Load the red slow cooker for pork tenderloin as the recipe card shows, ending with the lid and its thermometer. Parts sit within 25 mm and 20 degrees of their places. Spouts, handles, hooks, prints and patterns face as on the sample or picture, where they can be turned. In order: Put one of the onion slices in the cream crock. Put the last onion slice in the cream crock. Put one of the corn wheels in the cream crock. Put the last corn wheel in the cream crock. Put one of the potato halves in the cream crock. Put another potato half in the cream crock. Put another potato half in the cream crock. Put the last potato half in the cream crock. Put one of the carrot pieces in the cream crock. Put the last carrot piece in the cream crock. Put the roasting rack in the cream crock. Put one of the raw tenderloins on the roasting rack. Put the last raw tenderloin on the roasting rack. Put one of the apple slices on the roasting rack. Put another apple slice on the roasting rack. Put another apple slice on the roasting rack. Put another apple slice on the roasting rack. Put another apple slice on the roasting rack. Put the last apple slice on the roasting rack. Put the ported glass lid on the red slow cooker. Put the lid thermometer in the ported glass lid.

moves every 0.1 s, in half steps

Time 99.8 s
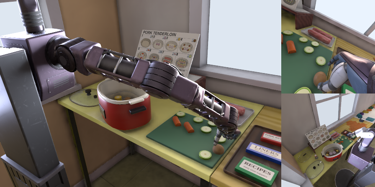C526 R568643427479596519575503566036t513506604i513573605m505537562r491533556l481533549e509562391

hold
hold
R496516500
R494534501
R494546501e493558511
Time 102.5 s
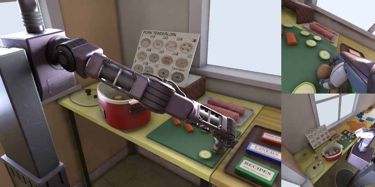C526 R568653427479596518573503568025t513514604i513566605m505537554r492533549l482533544e507573393

R473436560498462502500e507472495
R466434583498448502500e511480511
R463440593498440502500
R456444596498436502500
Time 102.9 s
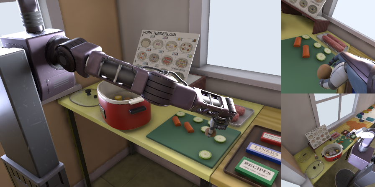C526 R562642441474596509549505587025t513514604i513566605m505538553r492534548l482534544e509569394

R447448595498436502500
R437448591498440500500
R426448584500444500500
R415448575500448500500e510484513
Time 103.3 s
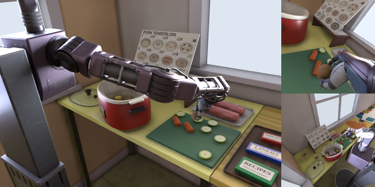C526 R550632459472596496509507599025t513514604i513566605m505538553r492534548l482534544e511569400

R410448566498452502500
R405448560498456502500
R400450555498460502500
R398452551500464500500
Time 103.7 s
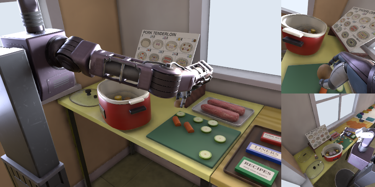C526 R533622470475596487479508597025t513514604i513566605m505538553r492534548l482534544e513566402

R395452547500466500500
R395454545500466502500
R393458544498466502500e507506527
R390464542498468500500e510500533
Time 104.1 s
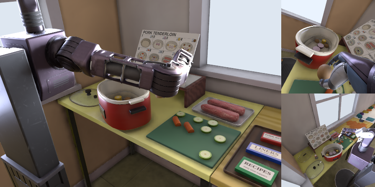C526 R513613479479596480457509590025t513514604i513566605m505538553r492534548l482534544e514567405

R388470542500468500500e513494543
R384480543500468502500e514496551
R384492541498468502500e514502561
R387512534498470500500e508514563
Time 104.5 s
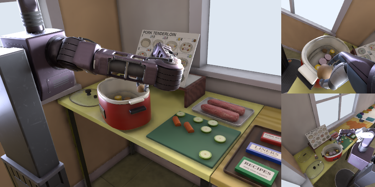C526 R491609487484596476438510578025t513514604i513566605m505538553r492534548l482534544e517567415

R393536530500474500500e500530563
R402558522500478502500e493542555
R413578517500482502500
R431590513500486500500
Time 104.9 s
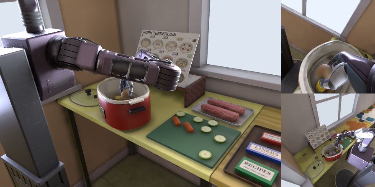C526 R472619491488595473427510567025t513514604i513566605m505538553r492534548l482534544e516574427

R451596510500490500500
R469586506
R484560502
R492534501
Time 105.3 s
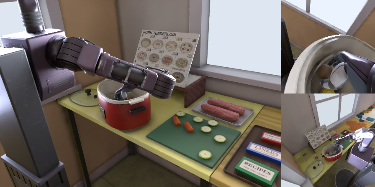C526 R465635493489595472424510564025t513514604i513566605m505538553r492534548l482534544e512583431

R498516500
R498508500
hold
hold
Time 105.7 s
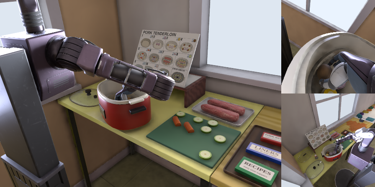C526 R465638493489595472424510564025t513514604i513566605m505538553r492534548l482534544e511584431

hold
R498514500
R498530500
R498536500
R498530500
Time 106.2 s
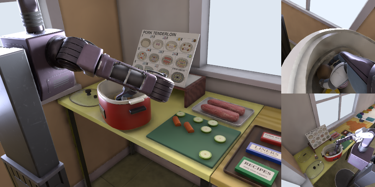C526 R465642493489595472424510564025t513514604i513566605m505538553r492534548l482534544e510586431

R498526500
R498522500t500509499i500490499r500501499l500501499
R498514500t500503500i500497500r500501500l500501500
Rt500499500i500501500r500499500l500499500
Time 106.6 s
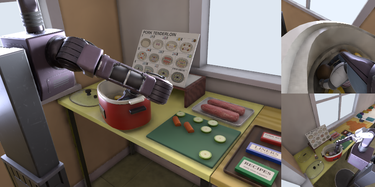C526 R465647493489595472424510564026t513514604i513567605m505538553r492535548l482535543e509588431

Rt500497500i501503500r500499500l500499501
Rt500495500i500505500
R498500500t500492500i500507500m500499504r500500503l500500501
Rt500494500i500504500m500498506r500499503l501499504
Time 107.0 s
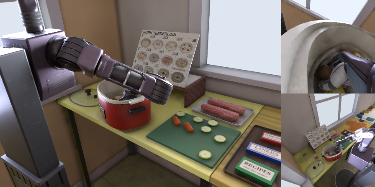C526 R465647493489595472424510564033t513509604i513571605m505538553r492534548l482534544e509588431

Rt500497500i500502500m500498506r500500506
Ri499501500m500500505
Rm500501504
Rl500500501
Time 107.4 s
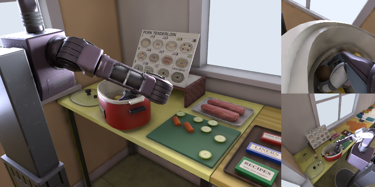C526 R465647493489595472424510564037t513505604i513573605m505536561r492533554l482533548e509588431

Rr500500501l500500501
Rm500500501l500500501
Rl500500502
R498490500
R500470502502500498500
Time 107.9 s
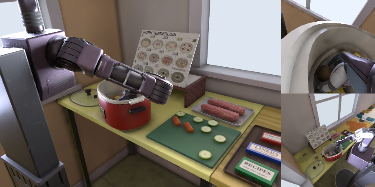C526 R465646493489595472424510564037t513505604i512573605m505537562r492533555l482533550e509588431

R505442505504504498500
R513416508505508495500
R524402515511514493500
R539398521517522488500
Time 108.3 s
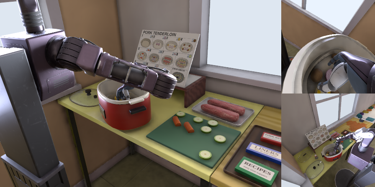C526 R469630495492597479429509569037t513505604i512574605m505537562r492533555l482533550e513581429

R554402526518526484500t500489500i500511500
R567410524518528482500
R583422516518526482500t500491500
R593438502514522486500e510448454
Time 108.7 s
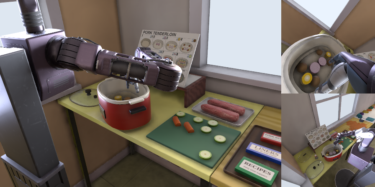C526 R484613499500600492443507582054t513494604i512585605m505537562r492533555l482533550e516572423

R603454489512518486500
R606474479509516489500
R605498471510518487500
R603522467512522482500
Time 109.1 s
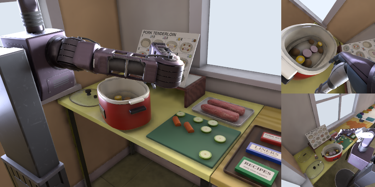C526 R505609495508600499455505589054t513494605i512585605m505537562r492533555l482533550e517564412

R596544466513526478500
R586564465513530474500
R576578466515532472500
R569588469512532470500
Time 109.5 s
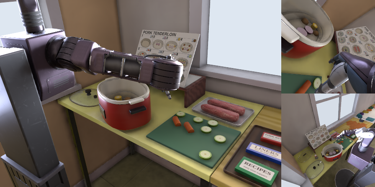C526 R523622489525597504474502597054t513494605i512585605m505537563r492533555l482533550e514561402

R557594471511528472500
R546596478509524477500
R532586484506518483500
R517564492503510490500
